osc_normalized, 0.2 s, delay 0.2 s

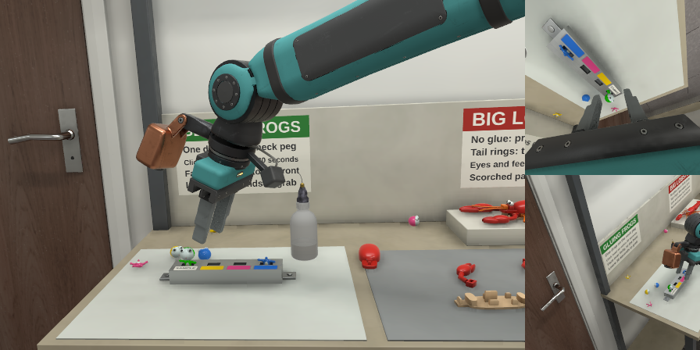R 494 366 900, 25 26 -93, -76 65 -2, 40. Camera -199 451 1122, 95 -24 -20, -25 -97 -5

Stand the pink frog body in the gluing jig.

[0.064, 0.066, -0.004, -0.089, 0.013, 0.410, 0.27]
